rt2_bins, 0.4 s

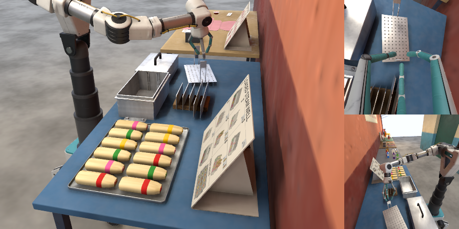R 614 204 182, -2 51 -86, 100 -7 -6, 35, tips 0 -24 200, 20 12 200, -20 12 200. Base. Camera 1037 -1284 689, -33 81 -49, 93 37 -1

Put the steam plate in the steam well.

0 128 127 106 128 128 128 204 128 128 128 128 128 128 128 128 128 128 128 128
